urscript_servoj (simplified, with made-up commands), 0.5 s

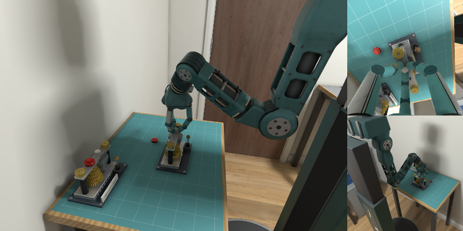R joints 3 -1 125 -29 -94 -143, 387 -74 105, 0 -1 -100, -64 77 -1, 10, tips 0 -13 152, 10 6 152, -13 8 151. Torso joints 726. Base. Camera 290 498 461, 16 -87 -47, -98 -20 3
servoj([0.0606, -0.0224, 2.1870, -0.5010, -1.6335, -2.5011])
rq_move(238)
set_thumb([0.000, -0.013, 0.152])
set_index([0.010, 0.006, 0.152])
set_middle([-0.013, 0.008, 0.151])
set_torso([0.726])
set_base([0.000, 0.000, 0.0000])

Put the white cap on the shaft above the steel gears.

servoj([0.0609, -0.0287, 2.1768, -0.5003, -1.6182, -2.4930])
rq_move(255)
set_thumb([0.000, -0.005, 0.148])
set_index([-0.001, 0.002, 0.146])
set_middle([-0.001, 0.003, 0.145])
